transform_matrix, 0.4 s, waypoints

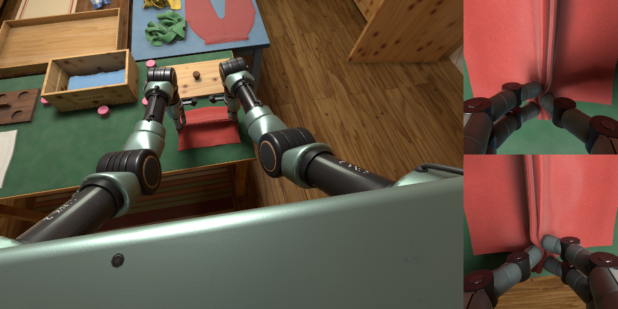R 594 -99 54, 0 1 -100, 100 -3 0, 0, tips 0 -8 146, 12 9 147, -12 9 147. L 599 106 52, 1 0 -100, -100 3 -1, 0, tips 0 8 145, 12 -7 146, -12 -8 146. Base. Camera 115 -28 767, 41 -5 -91, -15 -99 -1
right matrix: 0.033 0.999 0.005 0.594 0.999 -0.033 0.005 -0.099 0.006 0.005 -1.000 0.054; gripper: 0.000; thumb: 0.000 -0.008 0.146; index: 0.012 0.009 0.147; middle: -0.012 0.009 0.147
left matrix: -0.031 -1.000 0.006 0.599 -1.000 0.031 -0.003 0.106 0.003 -0.006 -1.000 0.052; gripper: 0.000; thumb: 0.000 0.008 0.145; index: 0.012 -0.007 0.146; middle: -0.012 -0.008 0.146
base: 0.000 0.000 0.000

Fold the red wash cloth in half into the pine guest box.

right matrix: 0.032 0.999 0.004 0.596 0.999 -0.032 0.004 -0.100 0.004 0.004 -1.000 0.063; thumb: 0.000 0.016 0.133; index: 0.012 -0.011 0.138; middle: -0.012 -0.009 0.138
left matrix: -0.031 -1.000 0.004 0.601 -1.000 0.031 -0.002 0.105 0.001 -0.004 -1.000 0.062; thumb: 0.000 -0.013 0.133; index: 0.012 0.007 0.139; middle: -0.012 0.010 0.138
